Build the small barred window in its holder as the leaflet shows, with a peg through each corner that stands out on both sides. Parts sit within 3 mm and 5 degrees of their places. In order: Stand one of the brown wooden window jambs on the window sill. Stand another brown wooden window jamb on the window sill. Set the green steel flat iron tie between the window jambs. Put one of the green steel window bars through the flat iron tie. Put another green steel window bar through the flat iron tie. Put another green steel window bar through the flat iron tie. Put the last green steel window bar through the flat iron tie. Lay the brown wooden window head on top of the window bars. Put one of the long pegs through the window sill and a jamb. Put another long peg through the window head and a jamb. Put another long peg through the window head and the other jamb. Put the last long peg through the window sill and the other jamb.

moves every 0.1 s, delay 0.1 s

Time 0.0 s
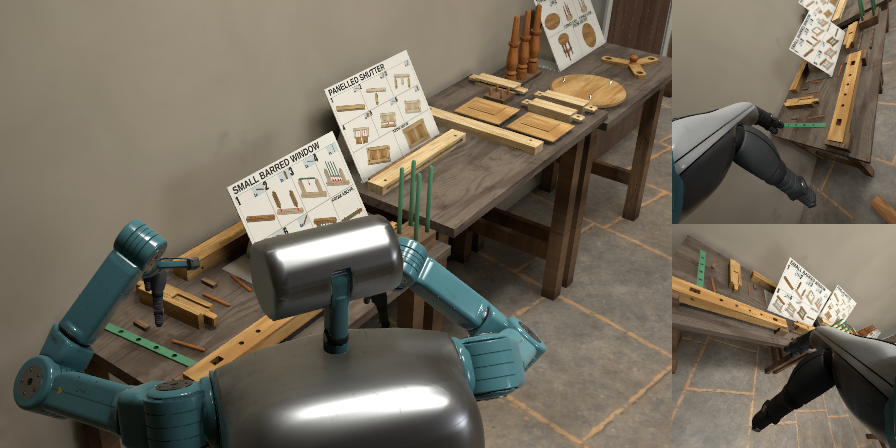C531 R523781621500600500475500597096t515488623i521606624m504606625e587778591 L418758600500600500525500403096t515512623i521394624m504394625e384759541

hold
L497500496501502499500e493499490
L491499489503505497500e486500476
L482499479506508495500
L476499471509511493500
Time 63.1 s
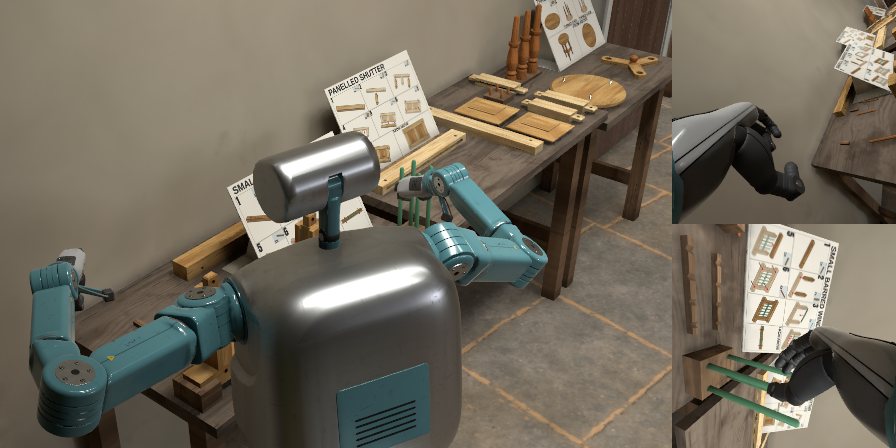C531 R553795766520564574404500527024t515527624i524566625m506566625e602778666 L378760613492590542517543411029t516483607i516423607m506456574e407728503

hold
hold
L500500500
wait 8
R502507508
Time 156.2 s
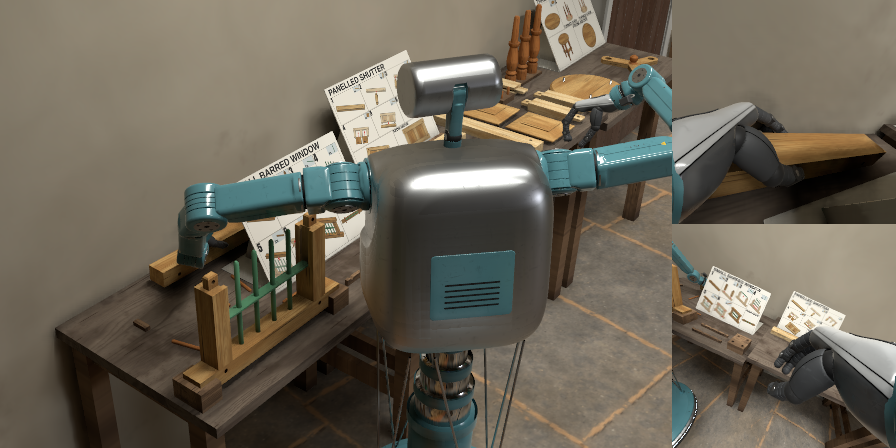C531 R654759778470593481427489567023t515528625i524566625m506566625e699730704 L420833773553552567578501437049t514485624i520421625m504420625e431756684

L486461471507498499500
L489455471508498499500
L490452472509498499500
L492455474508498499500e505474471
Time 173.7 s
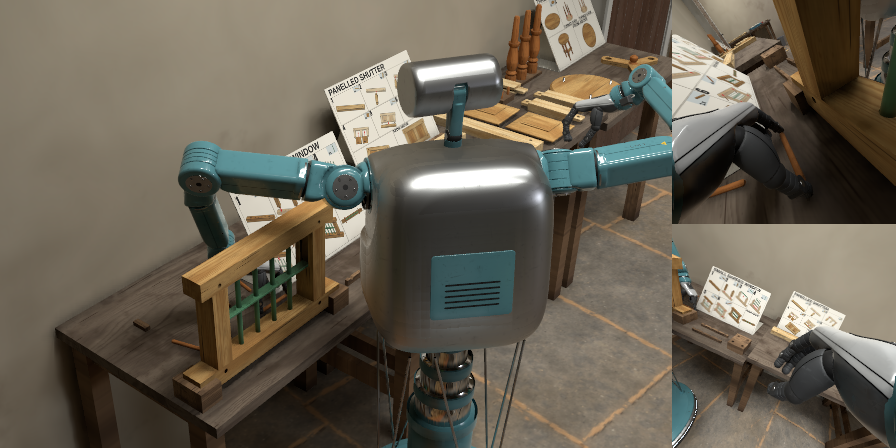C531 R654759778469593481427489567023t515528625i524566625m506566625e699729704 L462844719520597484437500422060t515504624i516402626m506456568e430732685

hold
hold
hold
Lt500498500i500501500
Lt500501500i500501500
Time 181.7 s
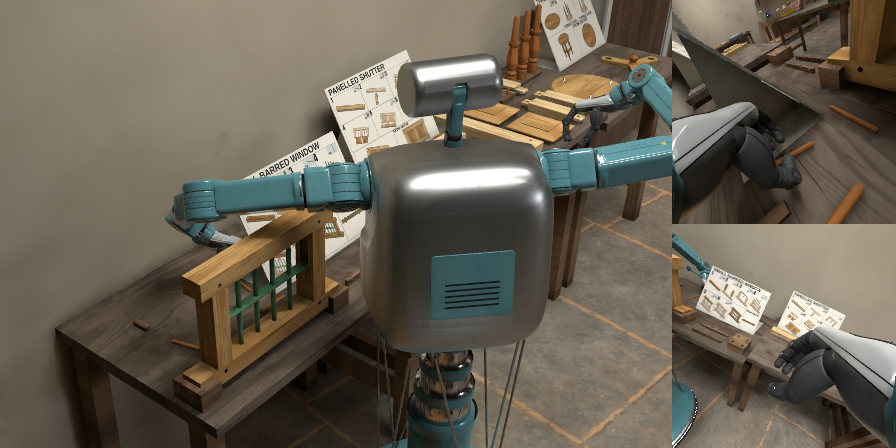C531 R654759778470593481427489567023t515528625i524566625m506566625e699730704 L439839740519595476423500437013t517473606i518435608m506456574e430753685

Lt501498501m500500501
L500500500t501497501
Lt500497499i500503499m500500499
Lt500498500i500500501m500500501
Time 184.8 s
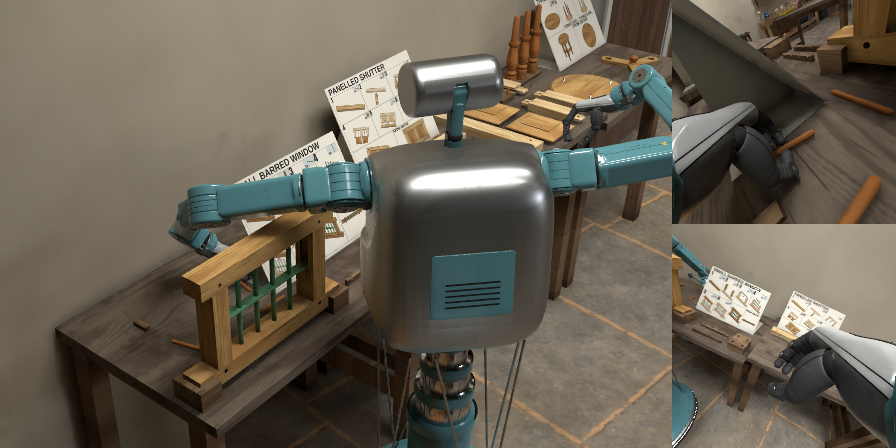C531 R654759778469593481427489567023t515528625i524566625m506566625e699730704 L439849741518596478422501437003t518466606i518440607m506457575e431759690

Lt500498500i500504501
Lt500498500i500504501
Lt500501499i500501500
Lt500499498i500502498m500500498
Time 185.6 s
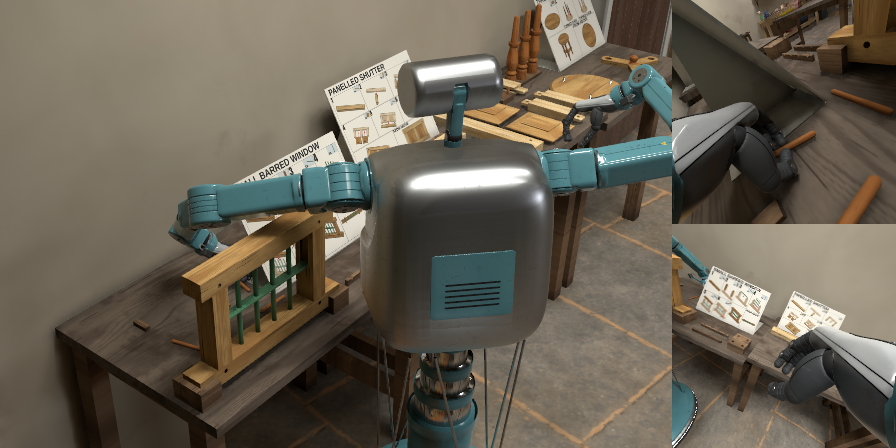C531 R654759778469593481427489567023t515528625i524566625m506566625e699730704 L439849741518596478422500437000t518464605i519444607m506457572e431759690

Lm500500497
L500502499i501506498m500500497
L500500499m500500497
L500489499501501501500m500500497
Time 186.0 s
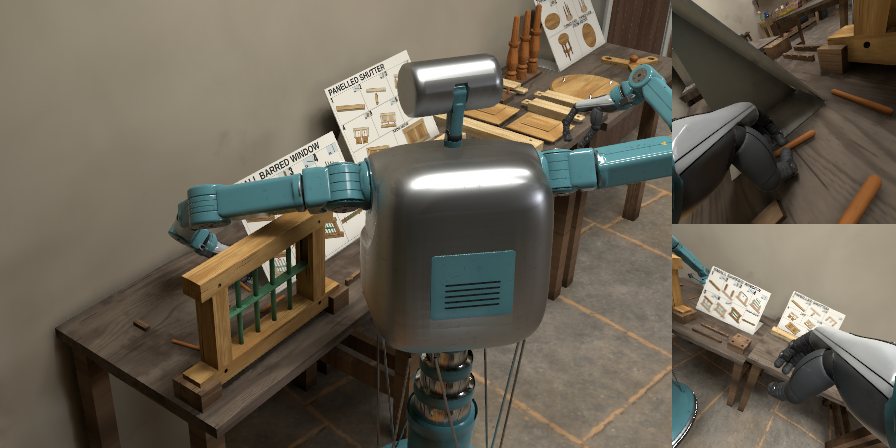C531 R654759778469593481427489567023t515528625i524566625m506566625e699730704 L439849741518596478423500437000t518464606i519444607m506457568e431759690

L498477499502503501500
L493474498506507502500t500497499i501504498m500500497
L489480495509512503500t500499499i500502498m500499498
L486486494511514504500m500499499
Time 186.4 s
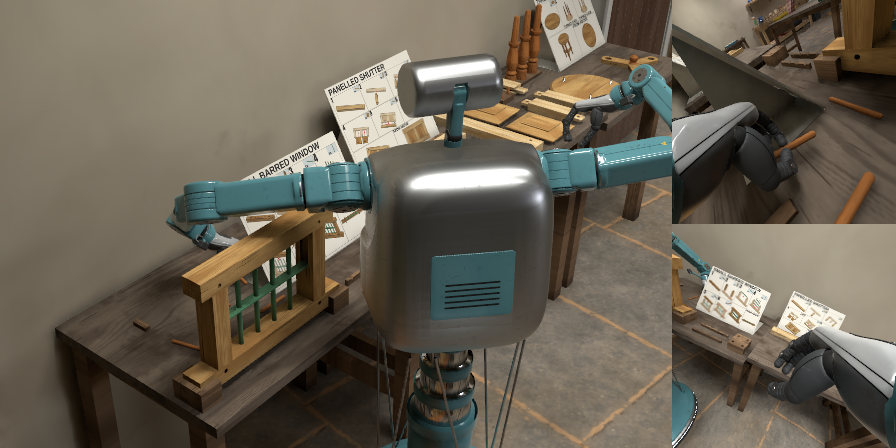C531 R654759778469593481427489567023t515528625i524566625m506566625e699730704 L437841741515597483418502443000t518464606i519444608m506456564e430754686

L485489494512515504500t500498499m500499501
L484491493512515504500m500500502
L484492493512515504500
L484492493512515505500
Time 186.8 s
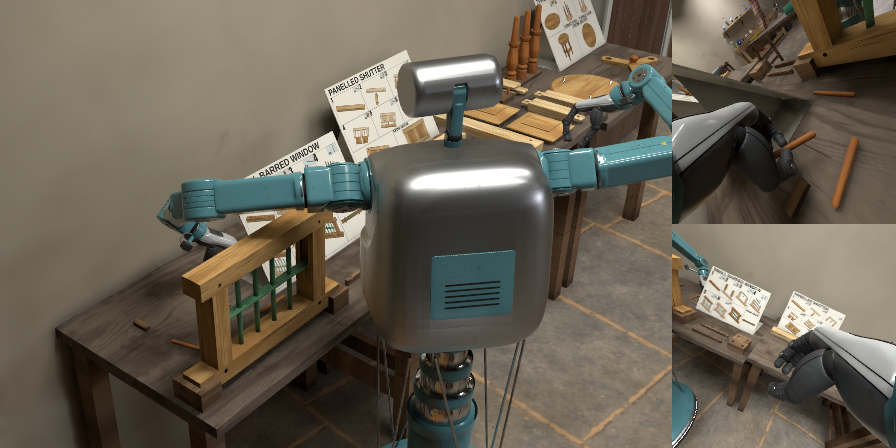C531 R654759778469593481427489567023t515528625i524566625m506566625e699730704 L431836739506600497408505462000t518464606i519444607m506456565e430751682

L484492494511516505500
L485491494511516505500
L485490494512515505500
L486488495512515505500
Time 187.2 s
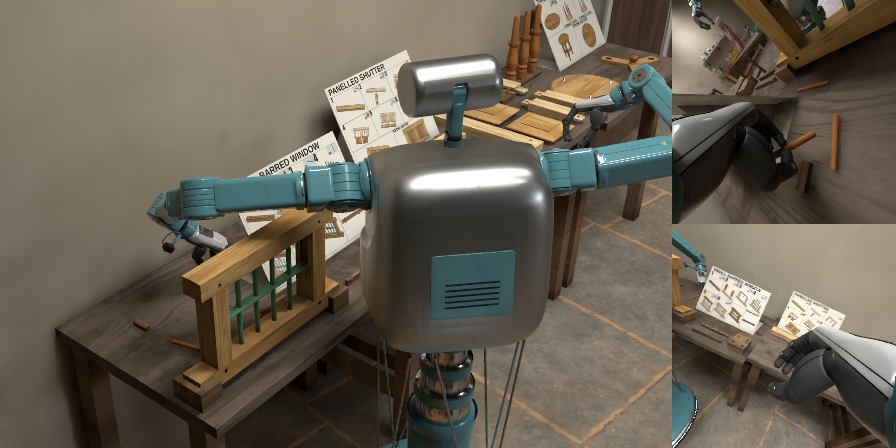C531 R654759778469593481427489567023t515528625i524566625m506566625e699730704 L424832737500599514401502484000t518464606i519444607m506456566e430748680

L487487496511515505500
L489485498511515505500
L489483499511515505500
L491479500511516506500
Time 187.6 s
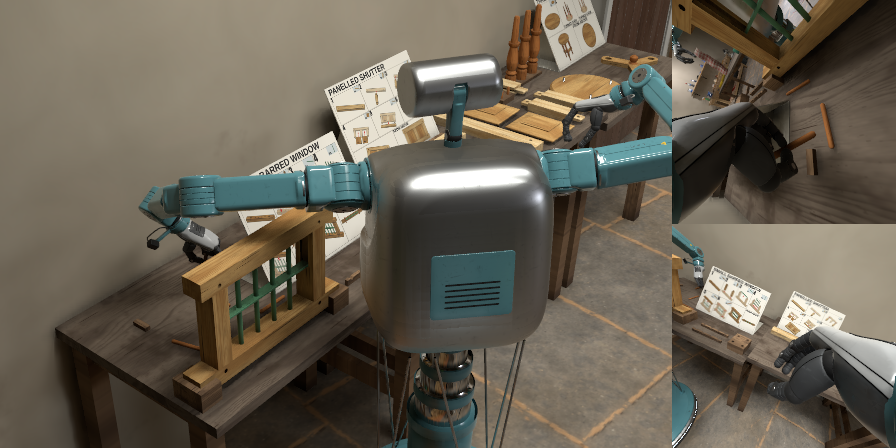C531 R654759778469593481427489567023t515528625i524566625m506566625e699730704 L419826736498595530400496506000t518464606i519444607m506456566e430745677

L493477501511515506500
L495474503511515506500
L497471505511515506500i501504498e502492487
L500466508511515507500i501503499e502493488
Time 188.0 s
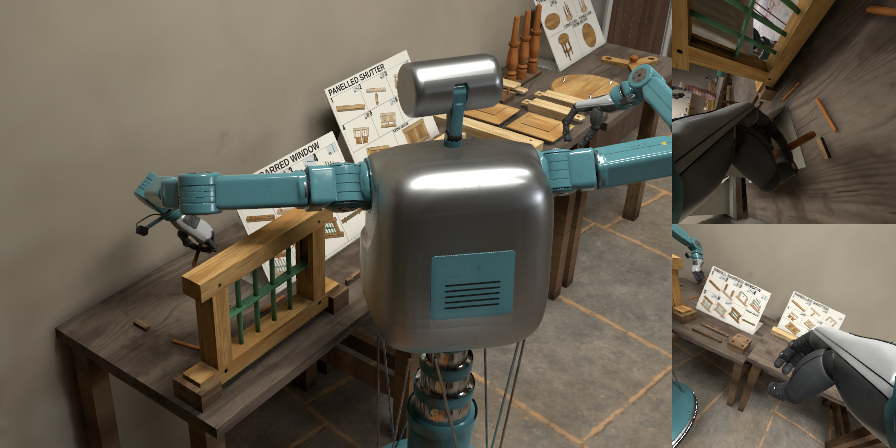C531 R654759778469593481427489567023t515528625i524566625m506566625e699730704 L416816737498589546405485527000t518464606i519444607m506456566e430741673

L502461510511515508500i501504498e503493486
L504459512510515508500t500496499m500500499
L505457513510515508500i500505498m500499498
L506457513510515508500t500495498i500505497
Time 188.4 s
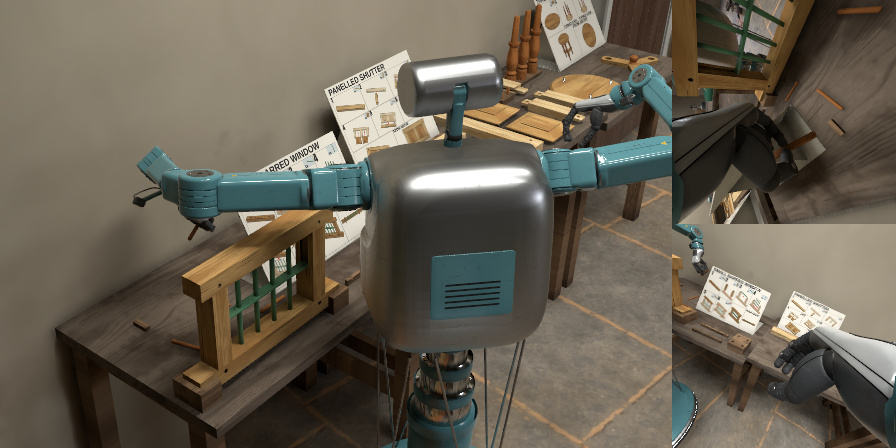C531 R654759778469593481427489567023t515528625i524566625m506566625e699729704 L417799742500581559415469543000t518464606i519445607m506456565e431738668

L506457513511515508500t500495498i501506497
L506461511511515507500t500494497i501506496m500500499
L505464509510515507500i501507496
L505468507509515508500
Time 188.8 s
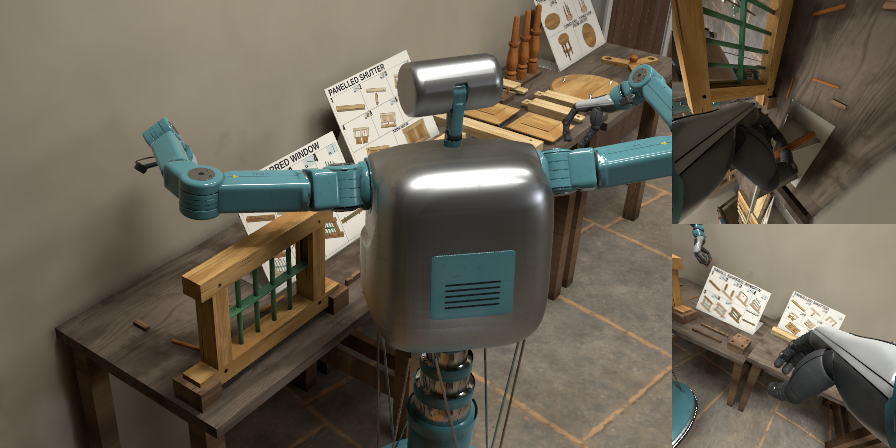C531 R654759778470593481427489567023t515528625i524566625m506566625e699729704 L420782747505571570430452554000t518464606i519445608m506455563e432736666

L506471506509516508500
L506476503509516508500t500495498i501506497
L506479502509516507500i501505497
L505481500509516507500t500496499
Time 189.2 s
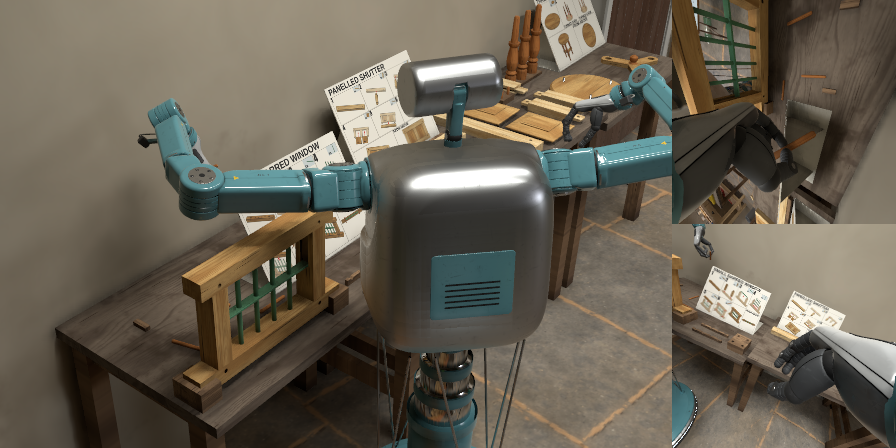C531 R654759778469593481427489567023t515528625i524566625m506566625e699729704 L422770749514563576450438560000t518464606i519445608m506455563e432736666

L505483498508517507500t500497499i501504497
L505485497508517508500i501503498m500500501
L506487497508516508500t500498499m500501502
L506489496508516508500
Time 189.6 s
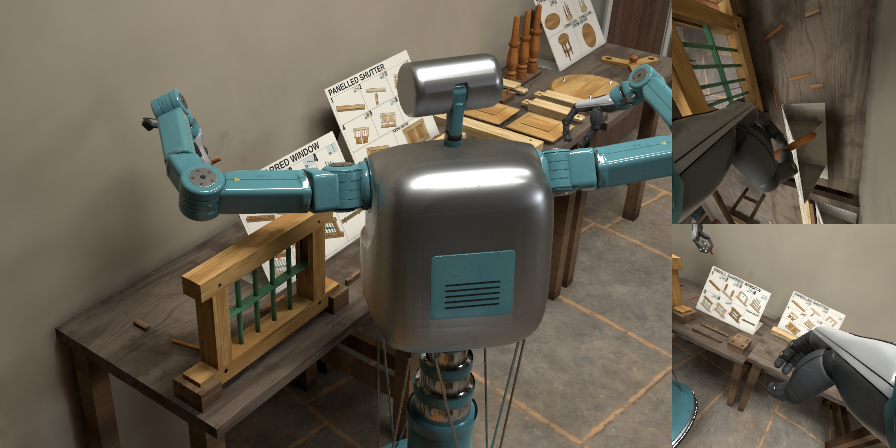C531 R654759778469593481427489567023t515528625i524566625m506566625e699729704 L425763749526556579472426562000t518464606i519445608m506455563e432735664

L506490495508517507500
L506491494508517507500e502502493
L506492494508517508500
L505492495507517508500
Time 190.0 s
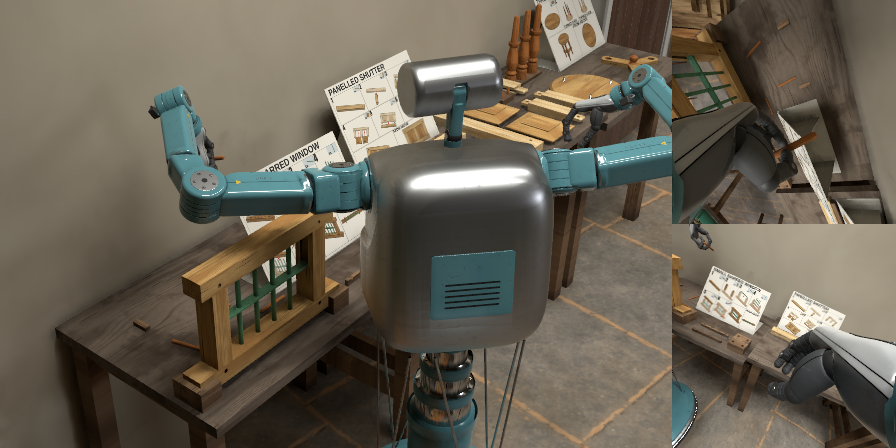C531 R654759778469593481427489567023t515528625i524566625m506566625e699730704 L428759746539550577495418556000t518464606i519445608m506456565e433735661

L505491495507516508500m500500501
L506491495507516508500
L506491495508517508500
L506491495508517507500
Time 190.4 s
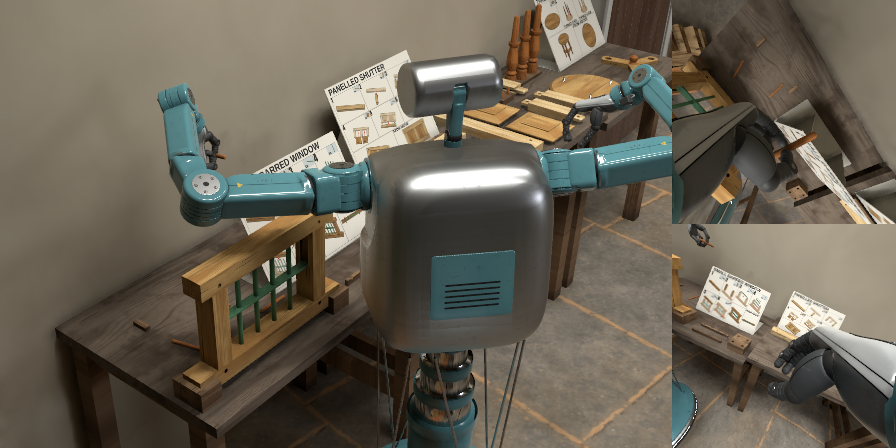C531 R654759778469593481427489567023t515528625i524566625m506566625e699730704 L431755744551548571518413546000t518464606i519445608m506456566e434735658

L506491495507517507500
L506491495507516507500
L506491495507516507500
L505493496506513506500
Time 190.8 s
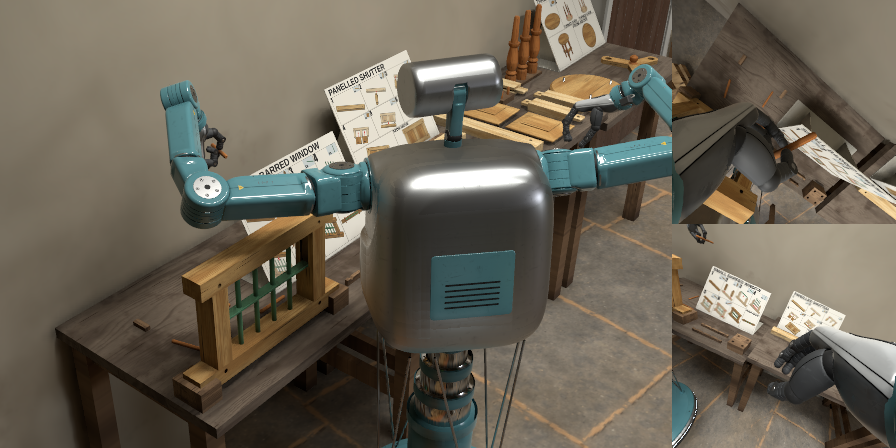C531 R654759778469593481427489567023t515528625i524566625m506566625e699730704 L434751742562547563537412530000t518464606i519445608m506456566e435735656

L503495497505510505500
L502496498503507503500
L502497499502504502500
L501499500501502501500
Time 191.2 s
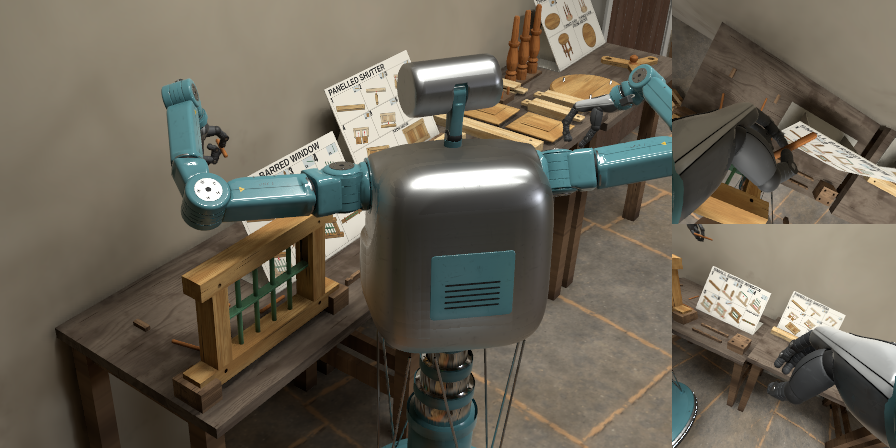C531 R654759778469593481427489567023t515528625i524566625m506566625e699730704 L435749740567548557546413519000t518464606i519445608m506456566e436736655

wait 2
L500500500
hold
B500498502
B500490508
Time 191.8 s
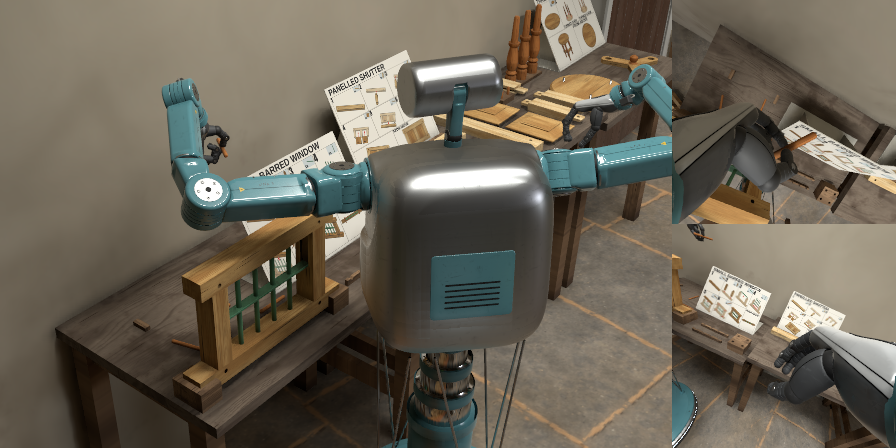C531 R654759778469593481427489567023t515528625i524566625m506566625e699730704 L436749740567548556547413518000t518464606i519445608m506456566e436736655

B499480516
B499470525
B499460533
B499452540
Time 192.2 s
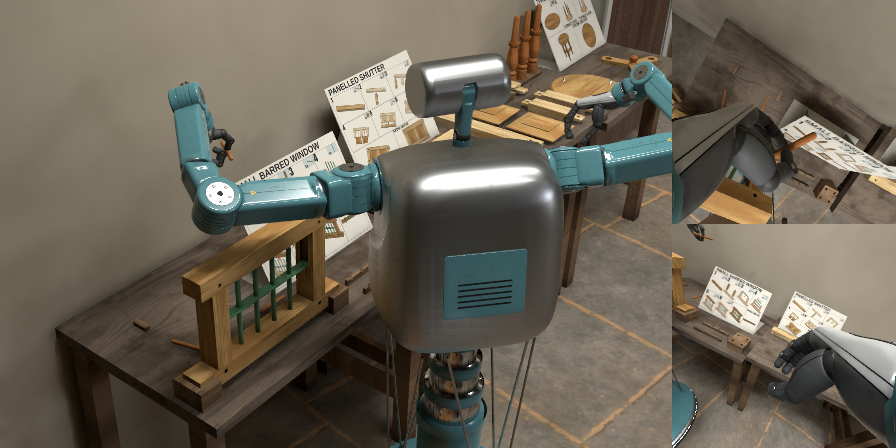C531 R656759782471593480424490564023t515528625i524566625m506566625e705730710 L440749735565548559546413520000t518464606i519445608m506456566e444736650

B499445545
B500440550
B500436553
B500433555
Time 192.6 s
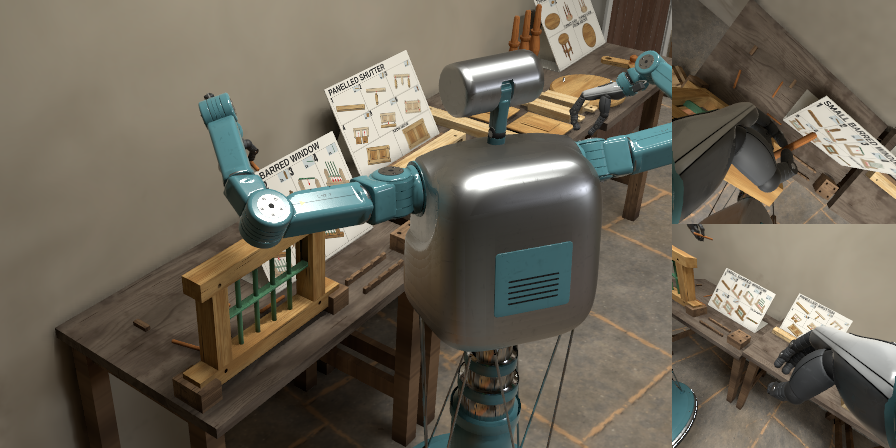C531 R664759797473593476416490553023t515528625i524566625m506566625e722730732 L456749721556548568542413526000t518464606i519445608m506456566e472736637

B500433556
B500434555
B500437552
B499441549
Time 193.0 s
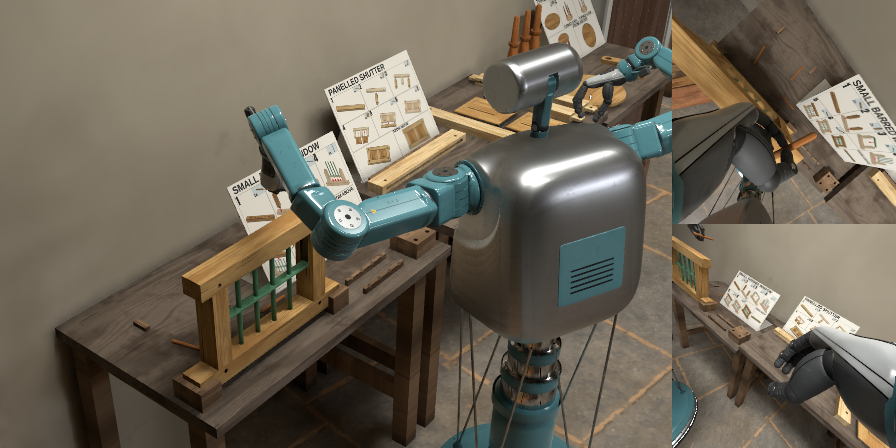C531 R671759817478593472408490538023t515528625i524566625m506566625e739730763 L479749707544548576538413533000t518464606i519445608m506456566e508736627

B499447544
B499455538
B500463531
B500472523
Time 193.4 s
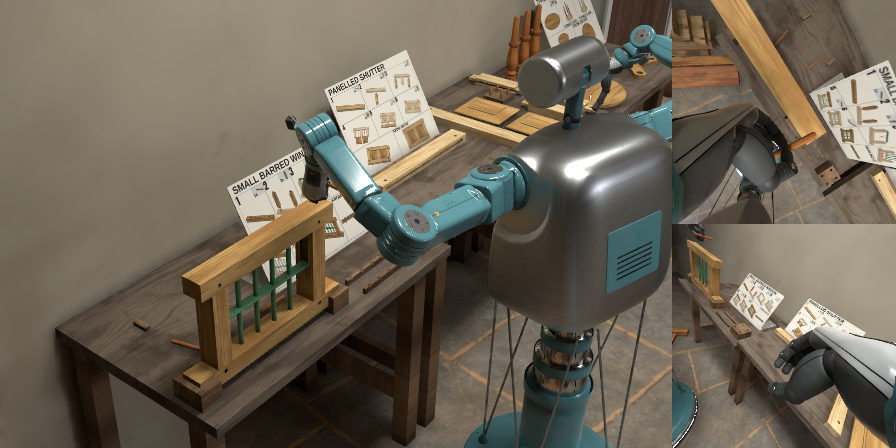C531 R674759834482593469404489525023t515528625i524566625m506566625e748730789 L499749699533548581533413538000t518464606i519445608m506456566e538736623

B499482515
hold
hold
hold
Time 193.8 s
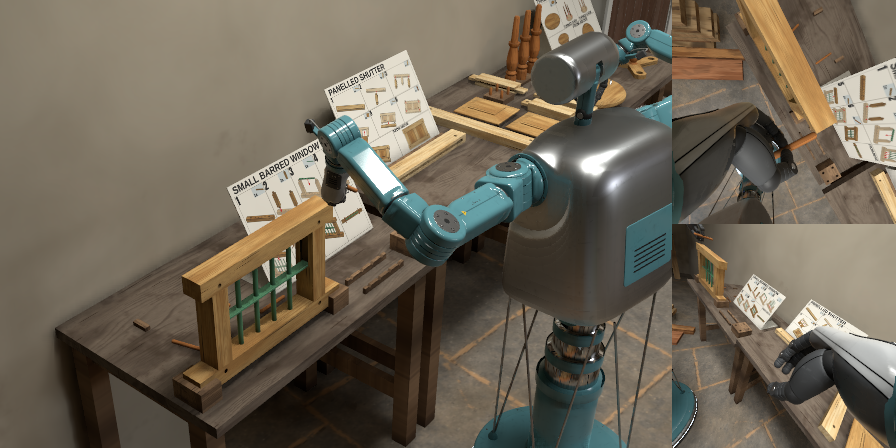C531 R675759840483593468403489520023t515528625i524566625m506566625e751730799 L506749696529548583531413539000t518464606i519445608m506456566e550736623

hold
hold
hold
hold
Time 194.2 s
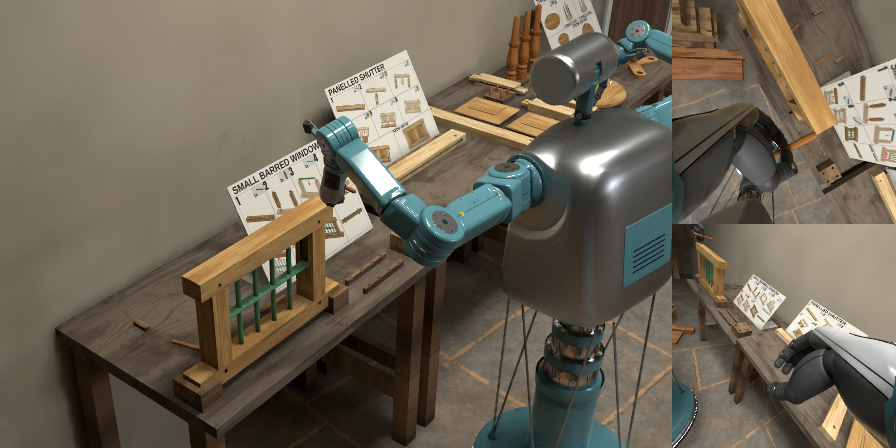C531 R674759840483593468403489520023t515528625i524566625m506566625e751730799 L506749696529548583531413539000t518464606i519445608m506456566e549736623

L504512497
L509524494501501499500
L513537490502501498500
L515546488503501498500t501497499i500504498
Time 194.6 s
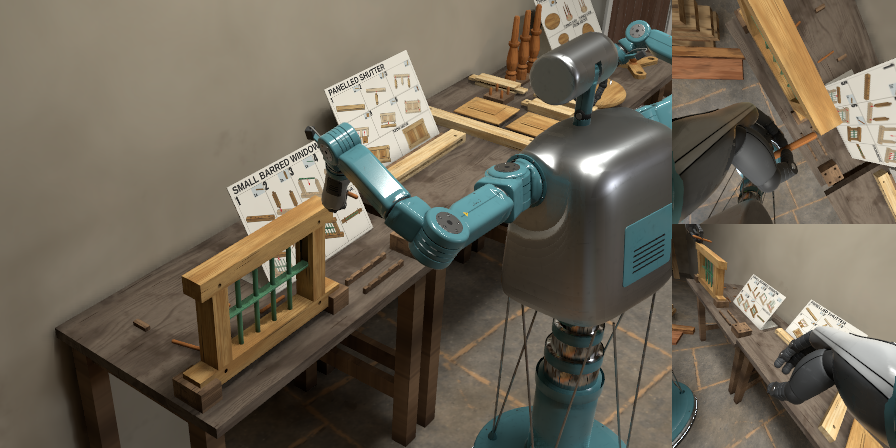C531 R674759840483593468403489520023t515528625i524566625m506566625e751730799 L507754695530547583531413539000t518464606i519445608m506456566e553735620

L515552487503500498500
L513555488503500498500t501496499m500500499e523508488
L506557489503499498500i501505497m500499498
L499557491503497499500t500495498
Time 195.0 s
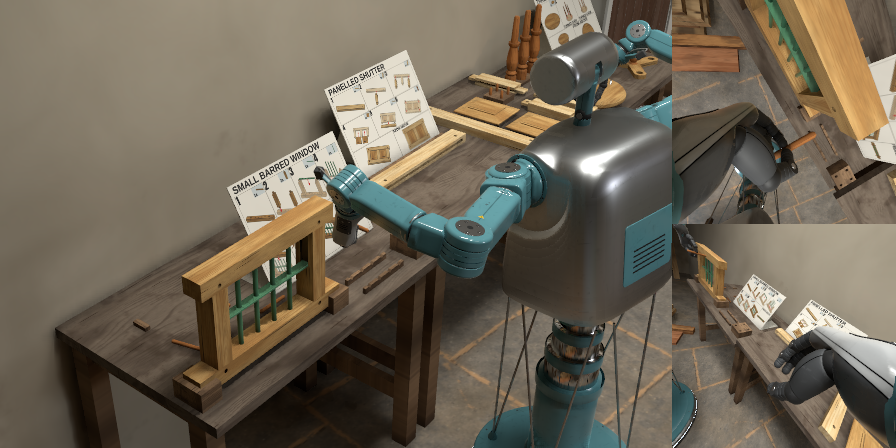C531 R674759840483593468403489520023t515528625i524566625m506566625e751730799 L513774690532543585528410534000t518464606i519445608m506456566e564737614

L492557493503495500500i501506496m500499498
L489557497502496501500t500494497i501507496e492510503
L488557502500497501500t501494497e484511507
L488557506498498502500e479510510
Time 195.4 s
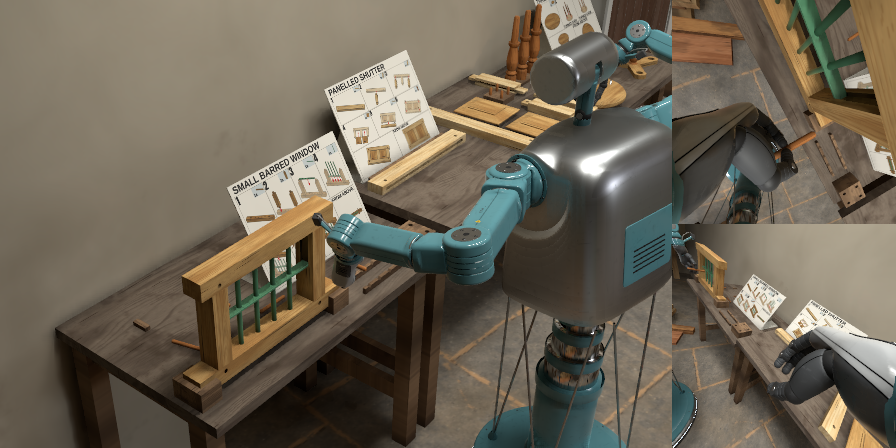C531 R674759840483593468403489520023t515528625i524566625m506566625e751730799 L511798688528538588526409531000t518464607i519445608m506455563e564741614

L490556511496500502500
L492553515495502502500
L494549516494502502500
L494542514494502502500
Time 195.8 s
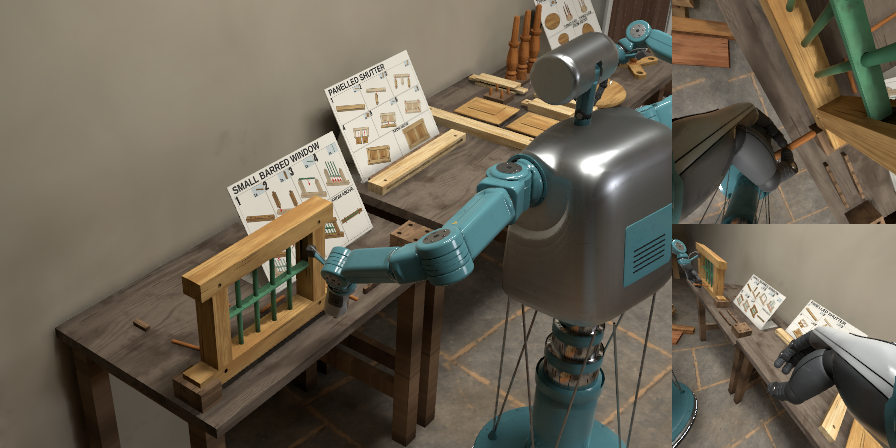C531 R674759840483593468403489520023t515528625i524566625m506566625e751730799 L507821692528542586528410534000t518464606i519445608m506455563e553744620

L496531510495501502500
L497521507
L499510503499500501500
Lt500496499i501505497
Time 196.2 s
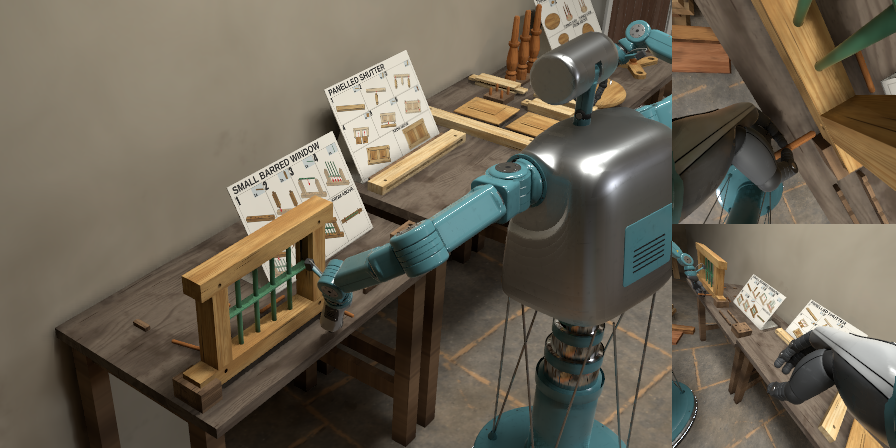C531 R674759840483593468403489520023t515528625i524566625m506566625e751730799 L505835696529547583530413539000t518464606i519445608m506455563e542746628

L500500500t500498499i501503498
Lm500501502
hold
Lm500501502
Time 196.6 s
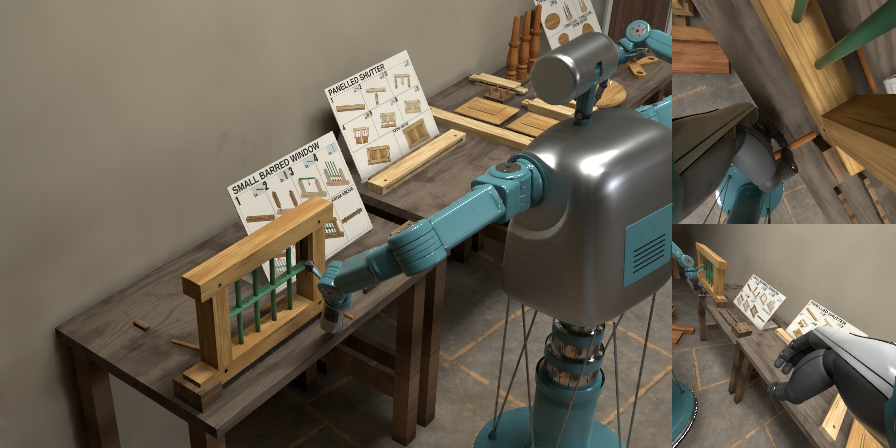C531 R674759840483593468403489520023t515528625i524566625m506566625e751730799 L505836697529548583531413539000t518464607i519445608m506455563e542746629

hold
hold
L498500501499499500500
L496500502499498500500
hold
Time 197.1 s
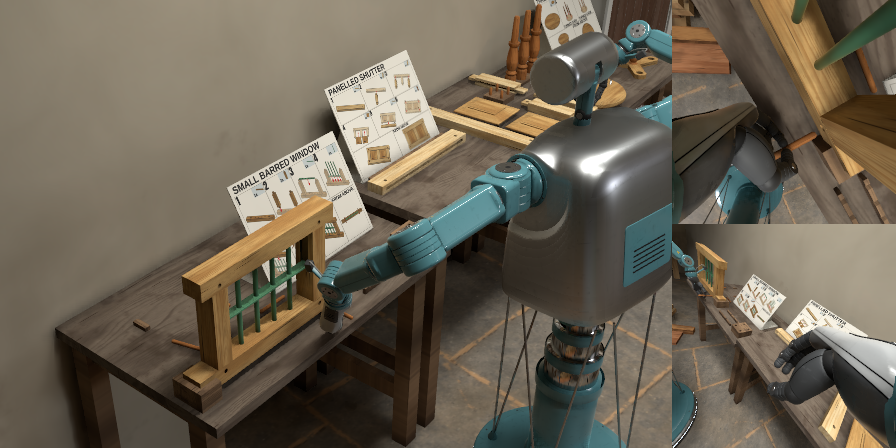C531 R674759840483593468403489520023t515528625i524566625m506566625e751730799 L505836697528548583531413540000t518464607i519445608m506456565e542746629

hold
hold
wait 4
L497501503
L494501505
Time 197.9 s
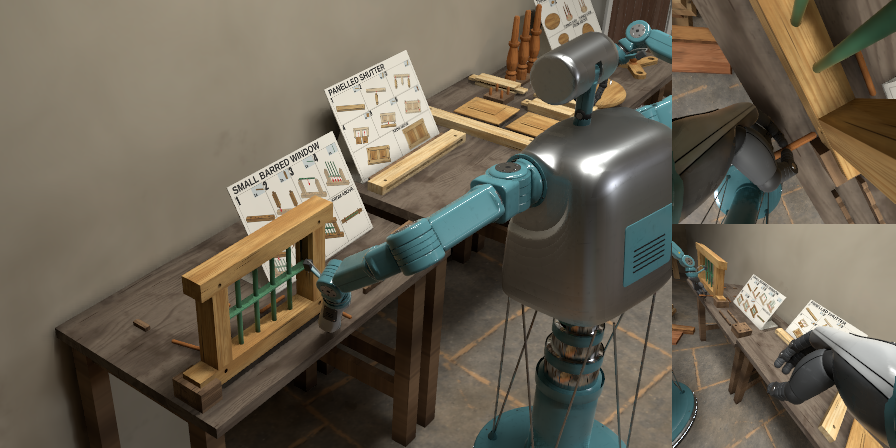C531 R674759840483593468403489520023t515528625i524566625m506566625e751730799 L504836697527548583530414540000t518464607i519445608m506456565e541746629

L493501506
L493500506
L493500506500500499500
L493500506501499500500
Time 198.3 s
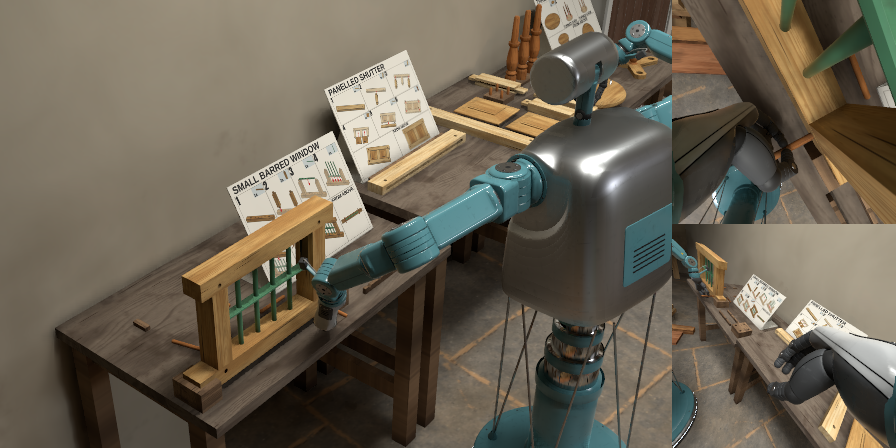C531 R674759840483593468403489520023t515528625i524566625m506566625e751730799 L501836700527548583530414540000t518464607i519445608m506456565e539746632

L493500505502496502500
L495500504503491504500
L495500504504487505500
L495500504505485507500
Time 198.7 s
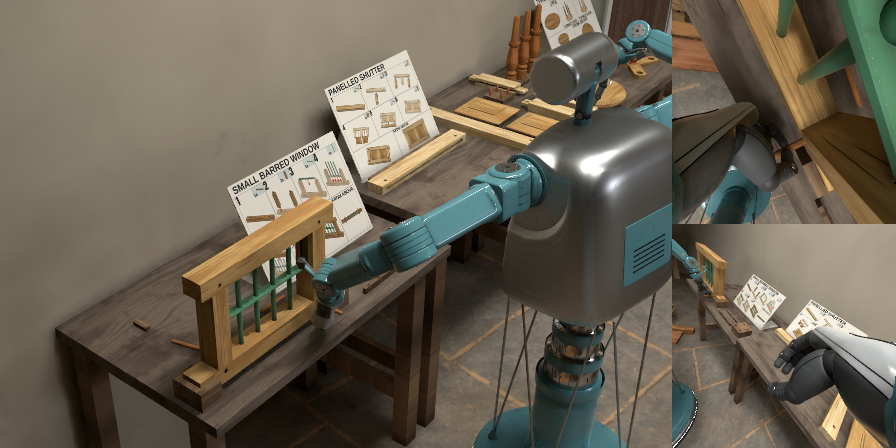C531 R674759840483593468403489520023t515528625i524566625m506566625e751730799 L498837702519546587529413540000t518464607i519445608m506456565e538746633

L494500505506485507500
L494501504506486507500
L495501503504488506500
L497500503503491504500
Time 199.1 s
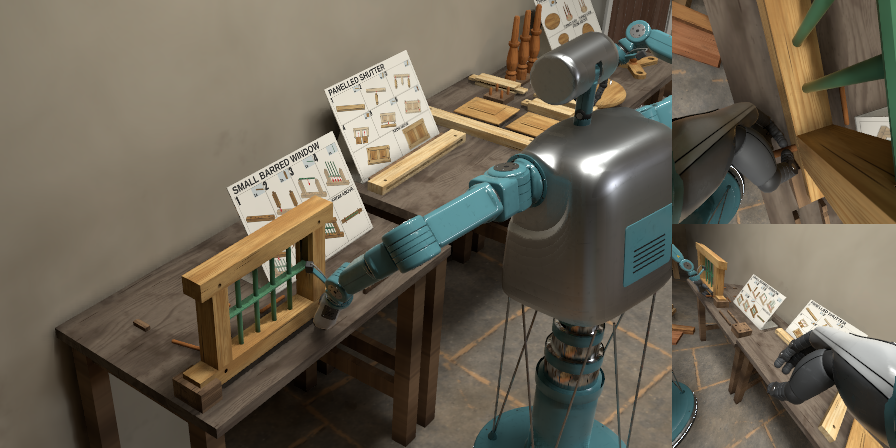C531 R674759840483593468403489520023t515528625i524566625m506566625e751730799 L495836704496540591530413539000t518465607i519445608m506456565e539745631

L498500503503494502500
L499500502502496501500
L499500501
hold
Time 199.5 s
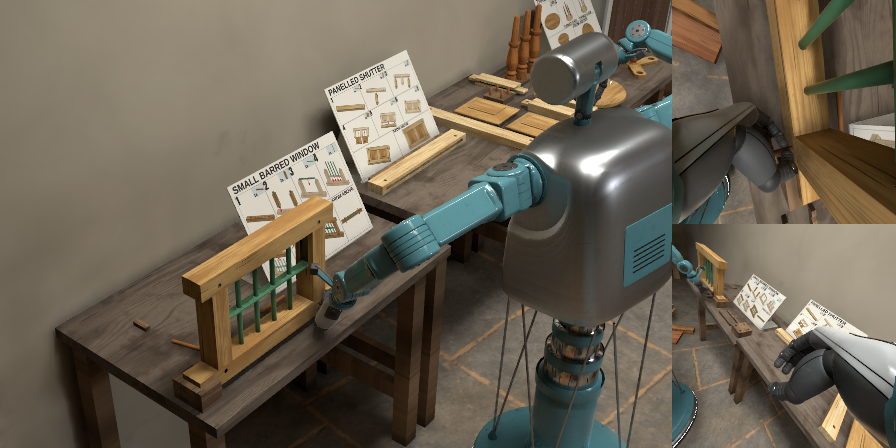C531 R674759840483593468403489520023t515528625i524566625m506566625e751730799 L494836705488537592529413539000t518465607i519445608m506456565e539745632

hold
hold
Lt500498499i500502499
Lt501500500i500501500
Lt500501500i500499500
